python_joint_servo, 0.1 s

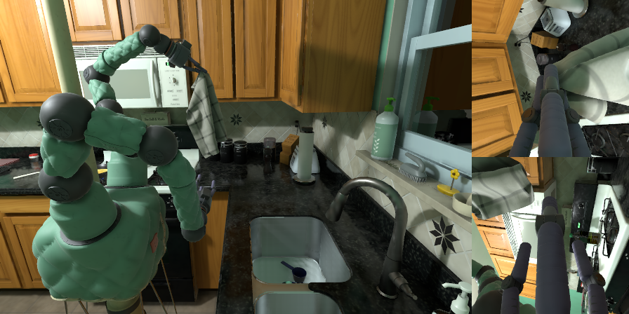R joints -8 24 84 71 100 86 -120, 324 183 431, 3 96 27, 51 22 -83, 58. L joints -28 -40 0 122 -65 71 9, 320 367 870, 74 42 -53, 3 -80 -60, 5. Torso joints 380. Camera 483 -767 842, -3 95 -30, 100 2 -2
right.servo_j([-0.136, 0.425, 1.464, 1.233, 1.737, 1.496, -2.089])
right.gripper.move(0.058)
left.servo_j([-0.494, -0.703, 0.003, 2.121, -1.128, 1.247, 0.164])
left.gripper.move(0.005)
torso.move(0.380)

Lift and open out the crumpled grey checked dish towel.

left.gripper.move(0.000)
